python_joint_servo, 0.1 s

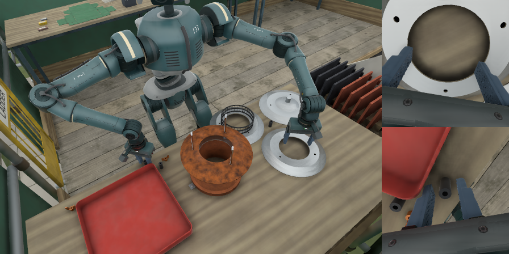R joints 73 84 -110 131 -117 64 -77, 272 -331 30, 1 0 -100, -76 -65 0, 32. L joints 81 32 -99 60 -90 74 -12, 584 253 62, 1 0 -100, -65 -76 0, 88. Torso joints 383. Base. Camera 871 -412 829, -60 33 -73, 54 84 -7
right.servo_j([1.279, 1.460, -1.920, 2.281, -2.049, 1.121, -1.339])
right.gripper.move(0.032)
left.servo_j([1.414, 0.556, -1.733, 1.048, -1.566, 1.283, -0.209])
left.gripper.move(0.088)
torso.move(0.383)
base.move(0.000, 0.000, 0.000)

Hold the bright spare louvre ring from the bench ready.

right.servo_j([1.314, 1.493, -1.881, 2.319, -1.997, 1.177, -1.344])
right.gripper.move(0.072)
left.servo_j([1.386, 0.536, -1.737, 1.020, -1.572, 1.258, -0.210])
